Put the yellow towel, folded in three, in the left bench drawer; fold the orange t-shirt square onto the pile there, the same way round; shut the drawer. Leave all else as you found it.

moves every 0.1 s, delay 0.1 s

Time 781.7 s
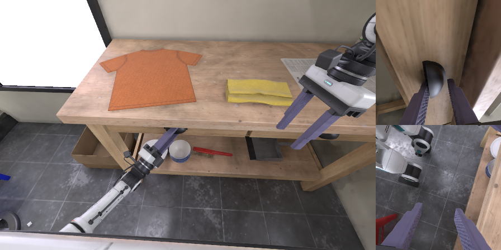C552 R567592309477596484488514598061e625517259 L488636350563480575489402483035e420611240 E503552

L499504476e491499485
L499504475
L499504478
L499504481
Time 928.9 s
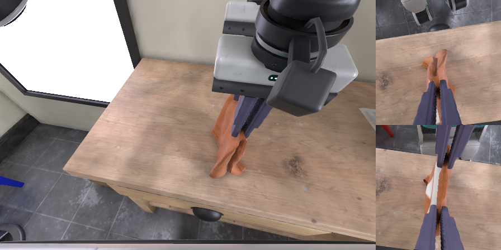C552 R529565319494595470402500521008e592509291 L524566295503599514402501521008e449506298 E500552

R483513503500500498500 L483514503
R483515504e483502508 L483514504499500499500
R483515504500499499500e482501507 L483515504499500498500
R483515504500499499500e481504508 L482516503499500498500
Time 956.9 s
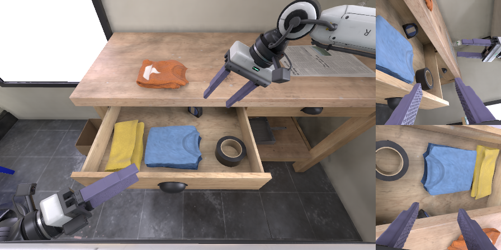C552 R522589344459590515410457505071e608526286 L465602291577519560527404497062e361539228 E500552

R490498509504501497500 L495488524496503513500
R493498507502500498500 L494493520497502511500
R496499505501500499500 L497495512498502506500
R497500503501500499500 L500496507499502504500
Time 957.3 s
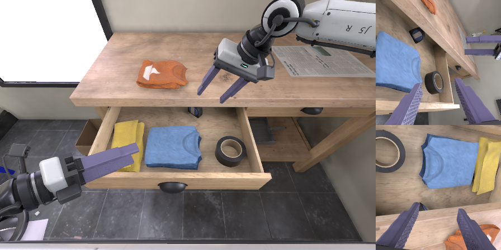C552 R518588348463591520408461505071e603525289 L464596301575537556544410501062e361535223 E500552

R497500502 L500497507499502504500
R496499502501500499500 L496497511499500505500
R496499503502500499500 L495497513499499506500
R496499504502500499500 L496497515498500507500
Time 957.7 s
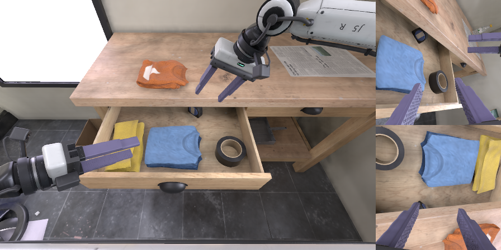C552 R516588349464591521407462504071e601524290 L463594305573543553550413501062e361536224 E500552

R494499506502501498500 L495495525497502511500
R491499508503501497500 L492493536496503515500
R489499509503500497500 L490493541496504516500
R490498509503500497500 L489493541496504516500
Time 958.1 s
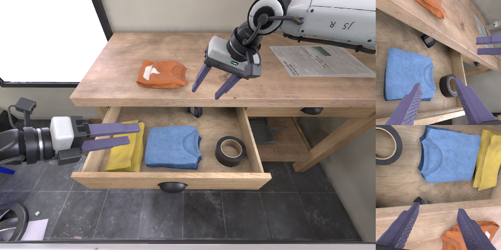C552 R513588351467591524406465503071e597523292 L461592316566557549563423503062e361538234 E500552

R490498509503500497500 L489493540495503516500
R490498509503501497500 L489494538495503516500
R491498508503501497500 L489496536496503515500
R491498508503500497500 L490497533496503514497
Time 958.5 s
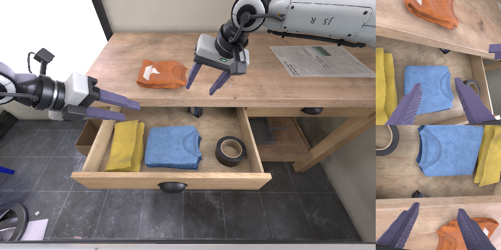C552 R509587355471592528405470503071e591521295 L456589334553574540580440504062e366539254 E500552

R491499508503500498500 L491496531497503513500
R491499508503500498500 L492496529498502511495
R492498507503500498500 L492497527498501510500
R492498506502501498500 L492497526498502509500
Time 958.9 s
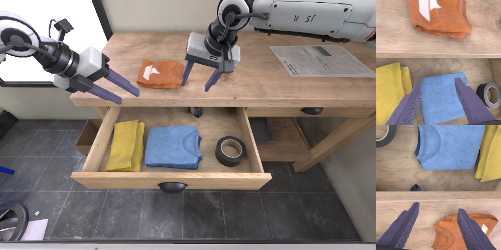C552 R505586359475591532404473502071e585520297 L452588348540585534590457502057e374537270 E500552

R493498506502501498500 L492498526498502509500
R493499506502500498500 L493498525498502509495
R494499506502500498500 L493498523498502509500
R495499505502500498500 L493498522498501509500
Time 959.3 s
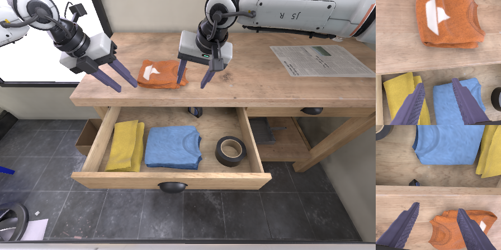C552 R502586362478591535403476501071e580519299 L449587359529591529595470501052e383534281 E500552

R495499505502500498500 L493498521498501508500
R496499504 L495499518499502507500
R497499502501500500500 L497500510500501504500
R499499500501500500500 L499500502500500502497
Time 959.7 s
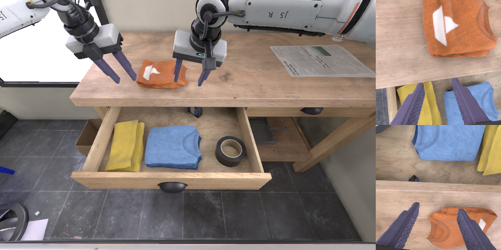C552 R500585364481591537402479501071e576518300 L446586368518595525598481499052e393531289 E500552

L500499500500500500497
R500500500 L500500500501500500497
hold
hold
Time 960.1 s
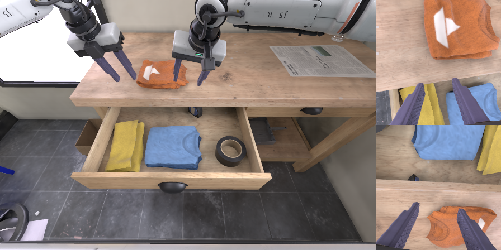C552 R499585364481591538402479501071e576518300 L446586369517595526599483499049e393531289 E500552

L500500500
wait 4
L500500501
hold
hold
hold
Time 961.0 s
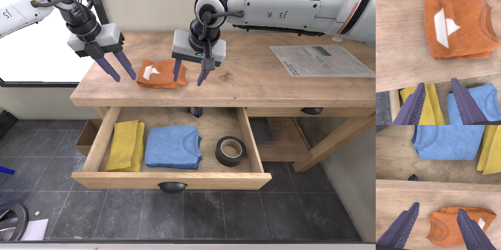C552 R499585364481591538402479501071e576518300 L446586369517595526599483499049e393531289 E500552

B507500500
B520500500
B535500500
B545500500
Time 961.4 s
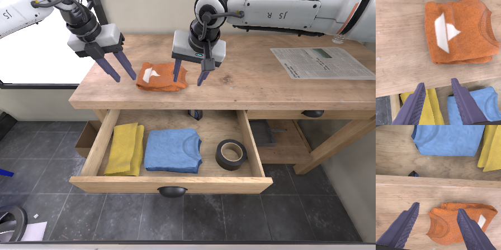C552 R499585364481590538402479501071e576518298 L446585369517595526599483499049e393531288 E500552

B547500500
B539500500
B524500500
hold
